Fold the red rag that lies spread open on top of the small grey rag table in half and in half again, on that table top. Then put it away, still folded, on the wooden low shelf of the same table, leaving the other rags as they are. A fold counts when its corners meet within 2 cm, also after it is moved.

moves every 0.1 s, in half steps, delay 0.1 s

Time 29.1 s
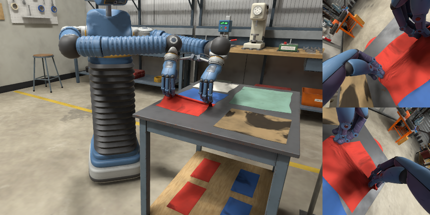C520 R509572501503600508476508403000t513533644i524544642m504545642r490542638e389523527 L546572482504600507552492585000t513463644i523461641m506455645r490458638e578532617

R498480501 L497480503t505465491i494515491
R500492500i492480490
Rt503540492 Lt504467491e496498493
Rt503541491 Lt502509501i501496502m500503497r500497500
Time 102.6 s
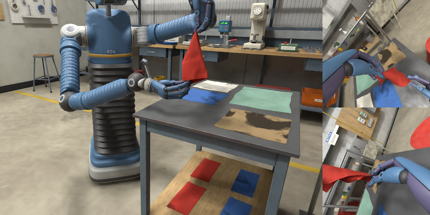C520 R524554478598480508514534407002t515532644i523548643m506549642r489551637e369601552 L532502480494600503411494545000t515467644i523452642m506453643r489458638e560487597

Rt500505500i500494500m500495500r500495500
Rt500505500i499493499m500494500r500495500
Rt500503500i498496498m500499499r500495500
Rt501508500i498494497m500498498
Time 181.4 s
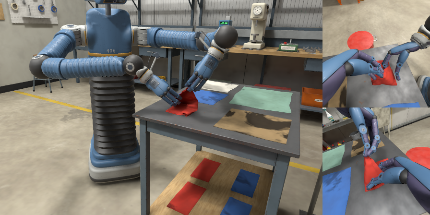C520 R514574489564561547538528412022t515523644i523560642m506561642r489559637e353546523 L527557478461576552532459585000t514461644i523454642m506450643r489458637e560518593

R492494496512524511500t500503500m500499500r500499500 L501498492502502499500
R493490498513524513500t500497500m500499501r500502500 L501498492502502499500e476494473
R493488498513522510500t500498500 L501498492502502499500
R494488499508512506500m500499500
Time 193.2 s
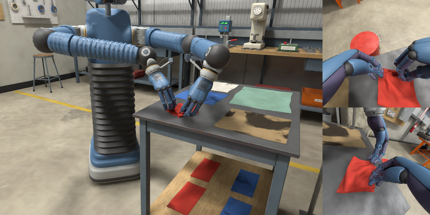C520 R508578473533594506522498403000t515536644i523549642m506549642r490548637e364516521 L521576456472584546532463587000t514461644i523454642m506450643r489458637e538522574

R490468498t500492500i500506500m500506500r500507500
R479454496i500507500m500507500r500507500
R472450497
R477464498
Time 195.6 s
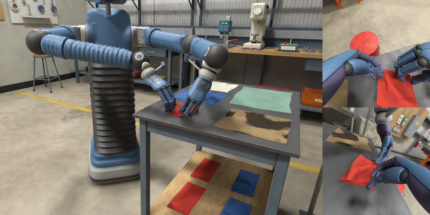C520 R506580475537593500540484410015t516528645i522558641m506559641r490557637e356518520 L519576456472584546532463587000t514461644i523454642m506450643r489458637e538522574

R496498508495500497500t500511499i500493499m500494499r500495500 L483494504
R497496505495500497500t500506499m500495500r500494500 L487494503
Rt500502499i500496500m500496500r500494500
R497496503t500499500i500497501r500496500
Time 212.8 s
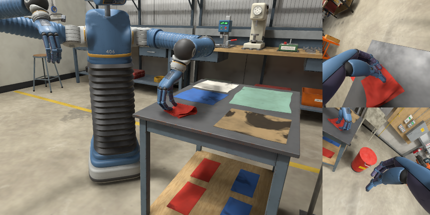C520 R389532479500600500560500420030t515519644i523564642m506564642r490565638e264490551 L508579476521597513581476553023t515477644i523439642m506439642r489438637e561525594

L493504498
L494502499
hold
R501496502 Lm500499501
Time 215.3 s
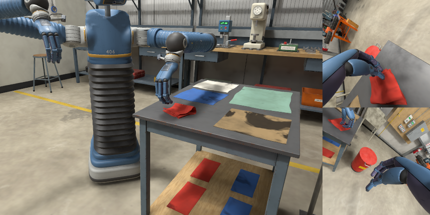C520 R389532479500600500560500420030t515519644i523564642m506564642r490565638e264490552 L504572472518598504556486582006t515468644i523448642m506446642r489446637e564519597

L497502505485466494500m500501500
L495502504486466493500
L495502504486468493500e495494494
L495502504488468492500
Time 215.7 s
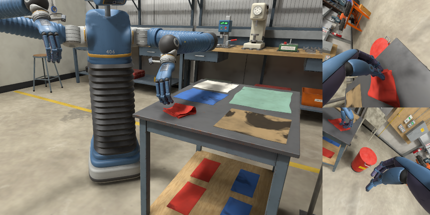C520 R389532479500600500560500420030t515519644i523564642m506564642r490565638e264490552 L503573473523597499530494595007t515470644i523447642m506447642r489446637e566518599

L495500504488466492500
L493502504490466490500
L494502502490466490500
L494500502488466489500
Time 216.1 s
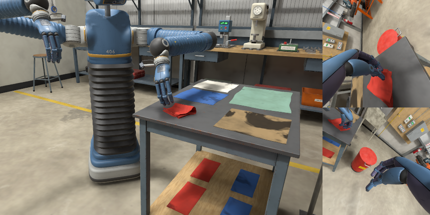C520 R389532479500600500560500420030t515519644i523564642m506564642r490565638e264490552 L502574473529596498505501600007t515470644i523447642m506447642r489446637e564517596

L497500503490466488500e474498472
L494500502493468488500
L496500501493468488500
L496504501493466488500
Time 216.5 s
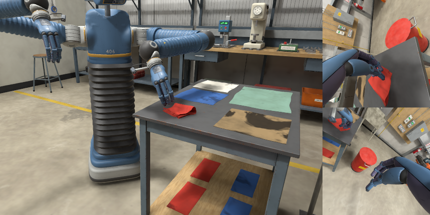C520 R389532479500600500560500420030t515519644i523564642m506564642r490565638e264490552 L502574473537593499484507598007t515470644i523447642m506447642r489446637e560517592

L496504501494466487500e460502460
L496504501494470487500
L497506503496474488500
L500516503498484494500
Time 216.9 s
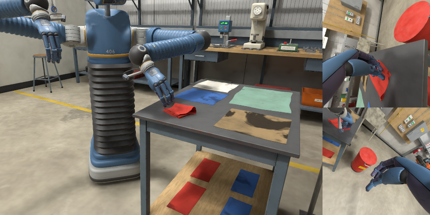C520 R389532479500600500560500420030t515519644i523564642m506564642r490565638e264490552 L501575473545589504463514592007t515470644i523447642m506447642r489446637e553517585

L500522503
L501520502
L501514502
hold
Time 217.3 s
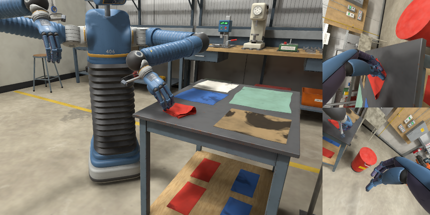C520 R389532479500600500560500420030t515519644i523564642m506564642r490565638e264490551 L501580473546589506458515590007t515470644i523447642m506447642r489446637e551519583

L500500503
hold
Lt501501499i499500500
L503500503499500498500t501500499i499502500m500501500r500502500
L501500507492500496500t501498500r500504500e497500497
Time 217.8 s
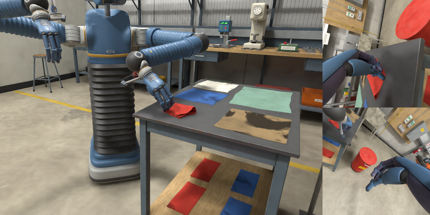C520 R389532479500600500560500420030t515519644i523564642m506564642r490565638e264490552 L501580473546589506459515590007t514469644i523447642m506447642r489446637e550520583

L498500510488500494500t501492500i499505498m500503499r500507500
L498500510488500494500t501485499i499508497m500505498r500506500
L499500508489500496500t502484499i499509497
Lt502487498m500505499r500503500
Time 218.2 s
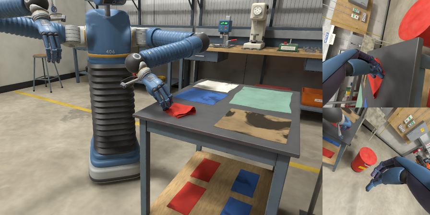C520 R389532479500600500560500420030t515519644i523564642m506564642r490565638e264490551 L501581474549587500459523588000t514462644i522452641m506450641r489453638e551520584

Lt502488498i499508497r500503500
Lm500505499
Lt502487498i498509497m500506498r500503500
Li498509497
Li498510497
Lt502486498m499506498
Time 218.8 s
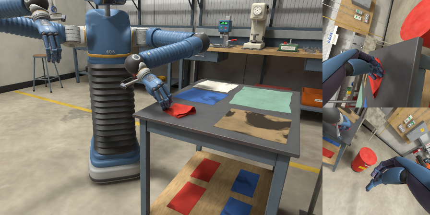C520 R389532479500600500560500420030t515519644i523564642m506564642r490565638e264490551 L501580474550587498459526588000t514460643i523454642m506453642r489458638e552520584

hold
L500500503500500500500
Li497509496m500506497
hold
L503496503
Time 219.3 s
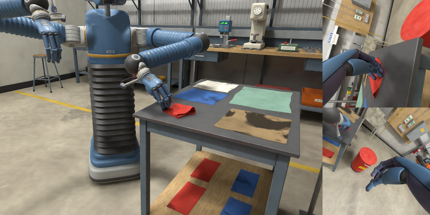C520 R389532479500600500560500420030t515519644i523564642m506564642r490565638e264490551 L500580474550587497459526588000t514460643i523454642m506454642r489458638e552520584

L503494503
L503492503t502490499i498507497m500503498r500498500
Lt501500500i499500499m500498499r500493500
Lt501509501i500494500m500494500r500491499
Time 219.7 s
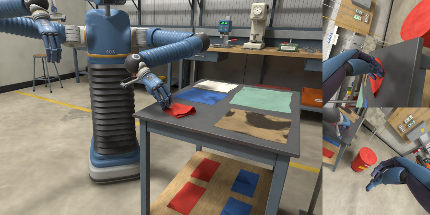C520 R389532479500600500560500420030t515519644i523564642m506564642r490565638e264490551 L501580474550587498459526588000t514460643i523454642m506454642r489457638e552520584

Lt501510501i500493500m500493500r500490500
hold
hold
hold
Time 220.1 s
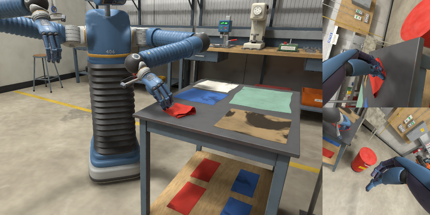C520 R389532479500600500560500420030t515519644i523564642m506564642r490565638e264490552 L501580474550587498459526588009t515470644i523446642m506446642r489446638e552519584

Lt500502500i500499500m500499500r500498500
L501490502t500504500i500498500m500497500r500497500
L501480502i500499500m500499500r500499500
L501472502500494503500t500505500i500496500m500496500r500496500
L504470502500488510500t500501500i500498500m500499500r500499500
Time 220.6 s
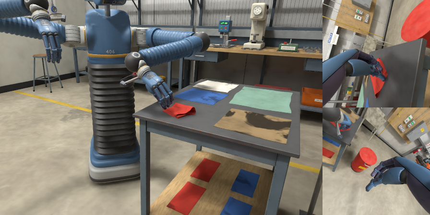C520 R389532479500600500560500420030t515519644i523564642m506564642r490565638e264490552 L501577474549587498459526588014t515473644i523445642m506444642r489444638e552519584

L506478501501480517500t500504500i500495500m500495500r500495500e491500492
L510486500501474520500t500501500i500498500m500498500r500499500
L509490498501472523500t500504500i500496500m500495500r500495500
L510492500502472524500t500501500i500499500m500499500r500499500
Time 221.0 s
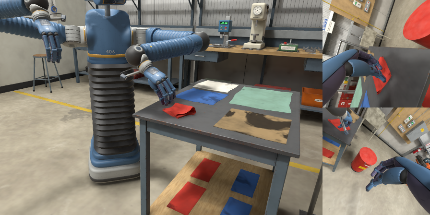C520 R389532479500600500560500420030t515519644i523564642m506564642r490565638e264490551 L501574474536593506440518578022t515477644i523440642m506440642r489439638e551519583

L510492502501472523500t500505500i500496500m500496500r500496500
L510492502501472523500t500507500i500493500m500494500r500494500
L510490502498470523500t500510500i500490500m500491500r500490500
L510490502495470522500t500510499i500490500m500490500r500490500e496514498
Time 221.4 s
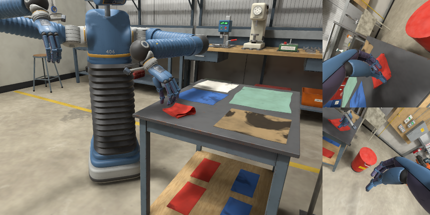C520 R389532479500600500560500420030t515519644i523564642m506564642r490565638e264490551 L502573474519597512425507566033t515483644i523434642m506434642r489434638e550522583

L510494502494470521500
L510492502492470519500
L509494505492470519500
L509494505492470519500t500502500
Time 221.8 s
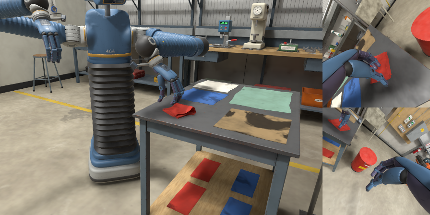C520 R389532479500600500560500420030t515519644i523564642m506564642r490565638e264490552 L503572474500600509411496545048t515490644i523426642m506426642r489425638e551526584

L508494504494476518500
L505494503496482514500
L503496503496490508500
hold
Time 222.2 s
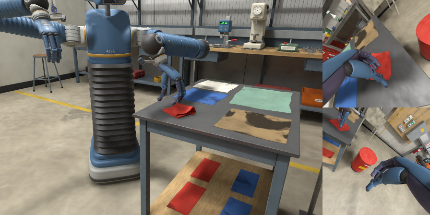C520 R389532479500600500560500420030t515519644i523564642m506564642r490565638e264490552 L503572474489599505406488533050t515491644i523426642m506426642r489425638e552529585

hold
L504510505t500501500i500499500m500499500r500499500
L505524506t500502500i500498500m500498500r500498500e499510498
L505528506t500503500i500497500m500497500r500497500
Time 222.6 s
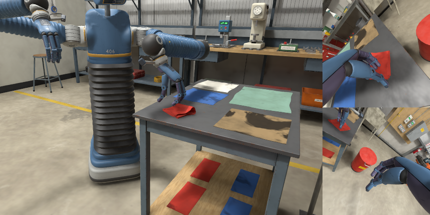C520 R389532479500600500560500420030t515519644i523564642m506564642r490565638e264490552 L503574475489599504406488532051t515492644i523425642m506425642r489425638e553530586

L504522505500500500500
L504514505
L501508504
L496502511500504500500
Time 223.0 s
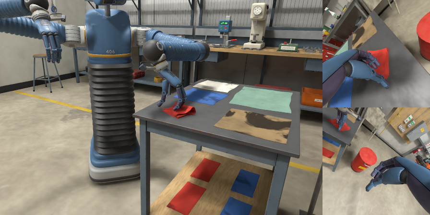C520 R389532479500600500560500420030t515519644i523564642m506564642r490565638e264490552 L504579475489599504406488532057t515494644i523423642m506423642r489422638e553532586

L490500519500508500500
L484498528500514500500
L478496536500520500500
L476496540500526500500
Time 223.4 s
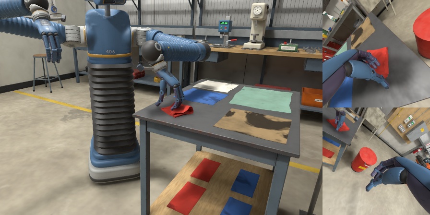C520 R389532479500600500560500420030t515519644i523564642m506564642r490565638e264490552 L501579479489599505409488540057t515495644i523423642m506423642r489422638e555532588

L476496540500528500500e519498520
L478498536501526502500
L483496530500522503500
L492498519501514502500
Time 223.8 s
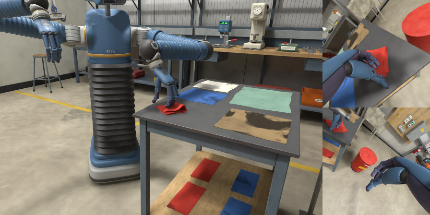C520 R389532479500600500560500420030t515519644i523564642m506564642r490565638e264490552 L496579487491599507418488556057t515495644i523423642m506423642r489422638e560532593

L498496507500506500500
hold
hold
L494496515500512500500
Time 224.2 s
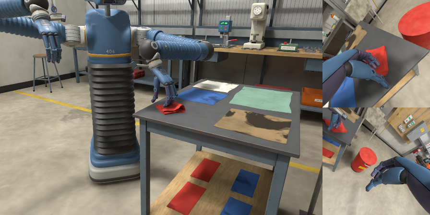C520 R389532479500600500560500420030t515519644i523564642m506564642r490565638e264490552 L495579488491599508421488560057t515495644i523423642m506423642r489422638e561532595

L487496529500524500500
L483498540497530500500
L479498541496532498500
L476500543495530497500e520498525
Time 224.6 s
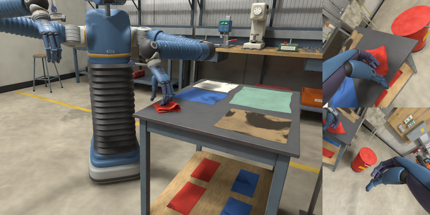C520 R389532479500600500560500420030t515519644i523564642m506564642r490565638e264490552 L492579495494600508434490575057t515495644i523423642m506423642r489422638e565533600

L474500544492530494500
L476502543487526490500
L477504542481520490500
L478504536478514489500
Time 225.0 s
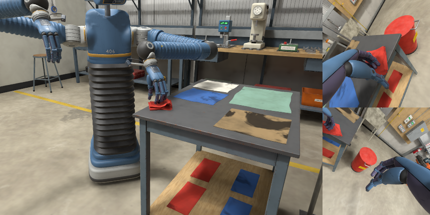C520 R389532479500600500560500420030t515519644i523564642m506564642r490565638e264490552 L488580502500600501448500585057t515495644i523423642m506423642r489422638e569532604

L481504531480508488500
L486506521477502488500
L493504514473500486500e498510501
L496504508470500483500e500510500
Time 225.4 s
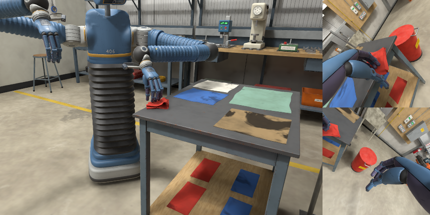C520 R389532479500600500560500420030t515519644i523564642m506564642r490565638e264490551 L484582507511598481453522586057t515495644i523423642m506423642r489422638e571535608

L497500505468498483500e495516497
L497504505468496483500
L497508505466496481500
L497512505466496481500e488524489
